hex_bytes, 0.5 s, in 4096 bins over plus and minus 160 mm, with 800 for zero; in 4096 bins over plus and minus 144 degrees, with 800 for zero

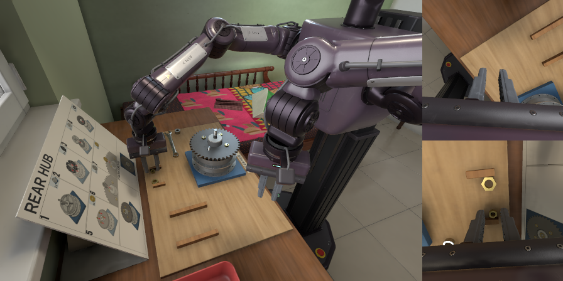R -185 512 506, 0 100 0, -95 0 -33, 24. L 137 384 307, 0 100 0, -96 0 29, 19. Base. Camera 552, 1 61 79, 100 -2 0

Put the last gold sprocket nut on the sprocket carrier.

8037FD89E8037FF7FFF12800800800800800800D42800800800
